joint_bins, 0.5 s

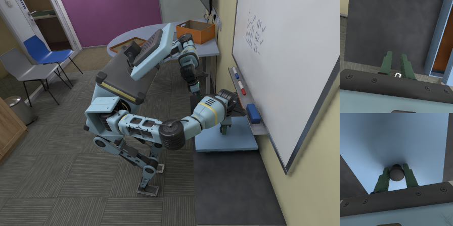R joints 128 22 -90 75 94 -92 46, 606 -118 101, -1 1 -100, 13 -99 -1, 33. L joints 142 37 -102 127 -99 83 -82, 467 140 112, 33 5 -94, 15 -99 0, 21. Torso joints 298. Base. Camera 563 -837 855, -23 72 -65, 97 20 -13

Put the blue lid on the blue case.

125 115 130 126 126 129 139 0 128 128 128 128 128 128 128 48 128 128 128 128
